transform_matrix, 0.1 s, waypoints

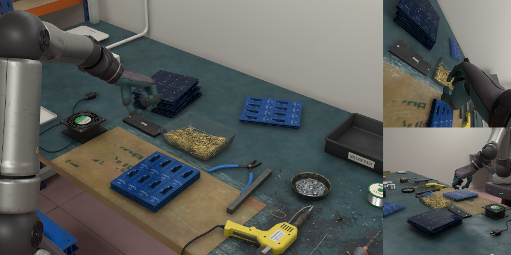R 569 173 95, -4 -42 -91, 99 -16 3, 4, tips 18 33 107, 18 61 107, 6 43 74, -10 40 66, -22 39 59. Base. Camera -263 -746 821, 63 57 -53, 67 -74 -1
matrix: 0.161 0.986 -0.037 0.569 0.893 -0.162 -0.420 0.173 -0.420 0.035 -0.907 0.095; gripper: 0.004; thumb: 0.018 0.033 0.107; index: 0.018 0.061 0.107; middle: 0.006 0.043 0.074; ring: -0.010 0.040 0.066; little: -0.022 0.039 0.059
base: 0.000 0.000 0.000

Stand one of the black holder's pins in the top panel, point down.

matrix: 0.167 0.985 -0.035 0.604 0.892 -0.166 -0.422 0.229 -0.421 0.039 -0.906 0.086; thumb: 0.018 0.033 0.106; ring: -0.009 0.040 0.066; little: -0.021 0.039 0.060
